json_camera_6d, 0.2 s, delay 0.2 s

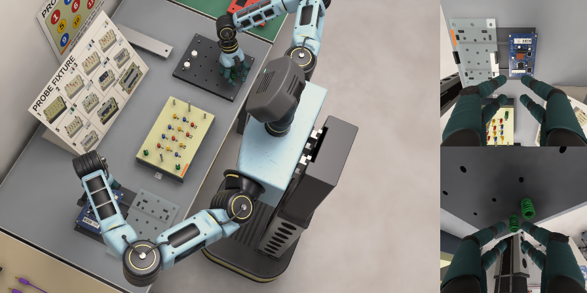R 58 -249 1857, 17 67 72, 87 -45 21, 23, tips 18 -19 131, 19 20 131, -19 20 131, -19 -20 131. L -354 129 1537, -4 36 93, -90 -42 12, 22, tips 19 19 131, 19 -19 131, -19 -19 131, -19 19 131. Base. Camera 1672, 4 -36 -93
{"right": {"position": [0.058, -0.249, 1.857], "rotation": [-0.466, -0.589, 0.661, 0.868, -0.450, 0.211], "gripper": 0.023, "thumb": [0.018, -0.019, 0.131], "index": [0.019, 0.020, 0.131], "middle": [-0.019, 0.020, 0.131], "ring": [-0.019, -0.020, 0.131]}, "left": {"position": [-0.354, 0.129, 1.537], "rotation": [-0.431, 0.835, -0.341, -0.901, -0.415, 0.122], "gripper": 0.022, "thumb": [0.019, 0.019, 0.131], "index": [0.019, -0.019, 0.131], "middle": [-0.019, -0.019, 0.131], "ring": [-0.019, 0.019, 0.131]}, "base": [0.000, 0.000, 0.000]}

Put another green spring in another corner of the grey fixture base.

{"right": {"position": [0.058, -0.250, 1.857], "rotation": [-0.466, -0.590, 0.660, 0.868, -0.449, 0.212], "gripper": 0.013, "thumb": [0.018, -0.014, 0.131], "index": [0.019, 0.015, 0.131], "middle": [-0.019, 0.014, 0.131], "ring": [-0.019, -0.014, 0.131]}, "left": {"position": [-0.354, 0.129, 1.537], "rotation": [-0.431, 0.835, -0.341, -0.901, -0.415, 0.122], "gripper": 0.022, "thumb": [0.019, 0.019, 0.132], "index": [0.019, -0.019, 0.131], "middle": [-0.019, -0.019, 0.131], "ring": [-0.019, 0.019, 0.131]}, "base": [0.000, 0.000, 0.000]}
